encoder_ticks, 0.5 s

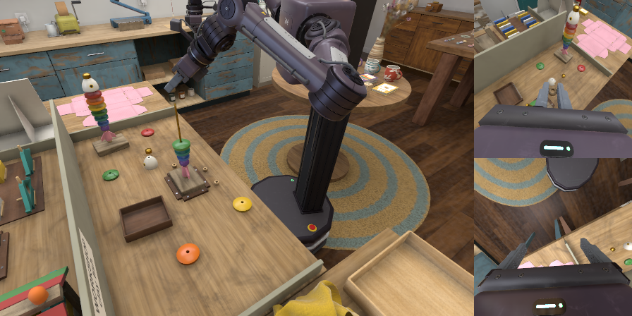R joints -35 138 50 109 -78 36 146, 460 -219 308, 1 -1 -100, -1 100 -1, 110. L joints 64 76 -36 123 -76 -9 -69, 534 282 326, 67 -25 -70, -35 -94 0, 16. Torso joints 721. Camera 433 1018 626, -10 -78 -61, -99 12 0
1653,3619,2614,3285,1155,2458,3710,110,2771,2911,1641,3443,1187,1951,1266,16,721

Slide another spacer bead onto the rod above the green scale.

1652,3619,2613,3284,1156,2458,3709,110,2701,3066,1651,3428,1307,2054,1186,13,721
